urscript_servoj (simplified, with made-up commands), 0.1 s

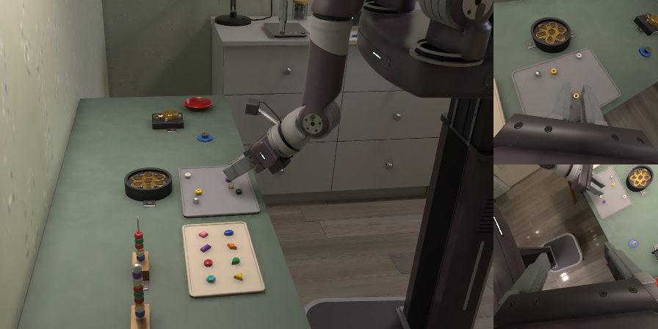R joints -13 -5 18 139 56 30 65, 281 -46 290, 6 43 -90, 98 -21 -4, 94. L joints 13 23 87 69 137 47 1, 442 163 53, 65 -37 -67, -49 -87 0, 20. Torso joints 829. Base. Camera 504 1166 582, -8 -89 -46, -100 7 3
right: servoj([-0.2218, -0.0854, 0.3161, 2.4335, 0.9691, 0.5175, 1.1416])
right: rq_move(0)
left: servoj([0.2302, 0.4026, 1.5127, 1.1990, 2.3842, 0.8232, 0.0246])
left: rq_move(201)
set_torso([0.829])
set_base([0.000, 0.000, 0.0000])

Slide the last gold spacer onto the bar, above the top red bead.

right: servoj([-0.2216, -0.0845, 0.3158, 2.4327, 0.9685, 0.5180, 1.1421])
left: servoj([0.2220, 0.4170, 1.5120, 1.1862, 2.3922, 0.8235, 0.0249])
